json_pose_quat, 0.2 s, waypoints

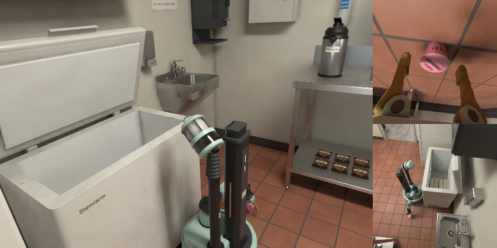R -7 -446 72, -5 -33 -94, 99 -14 0, 100. Camera -527 929 1356, 55 -73 -40, -81 -58 -6
{"arm": {"position": [-0.007, -0.446, 0.072], "rotation": [0.111, 0.745, 0.645, -0.128], "gripper": 0.100}}

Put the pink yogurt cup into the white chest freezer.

{"arm": {"position": [-0.009, -0.454, 0.060], "rotation": [0.113, 0.745, 0.644, -0.131]}}
